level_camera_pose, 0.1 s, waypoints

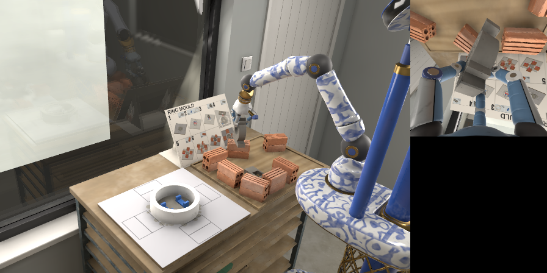R 219 752 1615, -5 94 34, -99 0 -14, 28, tips 0 -34 147, 11 11 142, -11 12 142. Base. Camera 984, 3 46 89, 100 -7 0
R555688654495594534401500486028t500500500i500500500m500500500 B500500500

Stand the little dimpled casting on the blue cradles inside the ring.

R548687642487594532407500463012t500537482i500476493m500476493
